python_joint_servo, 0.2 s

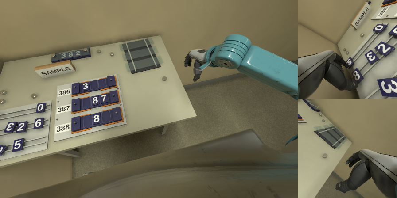R joints 27 59 -33 126 33 -73 49, 456 -289 98, 0 0 -100, 100 0 0, 66, tips 15 6 125, 21 87 125, 4 87 125. L joints 40 92 -67 98 54 -21 31, 422 563 60, 1 17 -99, -100 1 -1, 33, tips 15 -13 125, 15 -79 125, 6 -43 74. Torso joints 299. Base. Camera 134 -16 556, 46 -12 -88, -25 -97 0
right.servo_j([0.470, 1.033, -0.585, 2.193, 0.568, -1.279, 0.864])
right.gripper.move(0.066)
right.move_thumb(0.015, 0.006, 0.125)
right.move_index(0.021, 0.087, 0.125)
right.move_middle(0.004, 0.087, 0.125)
left.servo_j([0.704, 1.612, -1.177, 1.702, 0.938, -0.373, 0.534])
left.gripper.move(0.033)
left.move_thumb(0.015, -0.013, 0.125)
left.move_index(0.015, -0.079, 0.125)
left.move_middle(0.006, -0.043, 0.074)
torso.move(0.299)
base.move(0.000, 0.000, 0.000)

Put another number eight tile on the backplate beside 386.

right.move_index(0.021, 0.088, 0.125)
left.servo_j([0.700, 1.596, -1.183, 1.690, 0.903, -0.369, 0.561])
left.gripper.move(0.034)
left.move_middle(0.006, -0.043, 0.073)
